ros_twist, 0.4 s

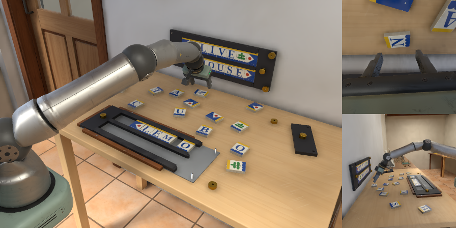R 839 -78 919, 54 9 -83, -15 99 0, 69. Base. Camera -205 -672 1512, 69 50 -53, 59 -81 0

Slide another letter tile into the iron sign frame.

twist: {linear: {x: 0.007, y: 0.003, z: -0.023}, angular: {x: 0.00, y: 0.00, z: 0.00}}
gripper: {position: 0.069}
cmd_vel: {linear: {x: 0.000, y: 0.000}, angular: {z: 0.000}}
